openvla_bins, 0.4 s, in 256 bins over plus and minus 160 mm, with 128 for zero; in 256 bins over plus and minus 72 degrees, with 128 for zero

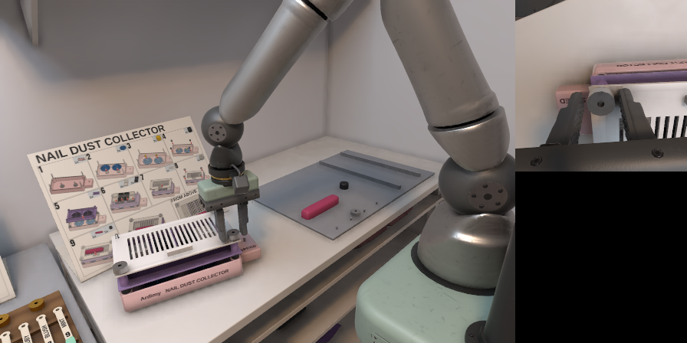R -51 125 698, 6 92 39, -90 22 -39, 35. Base. Camera 492, -5 -92 -39

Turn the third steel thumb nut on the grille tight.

128 128 128 125 87 111 47 128 128 128
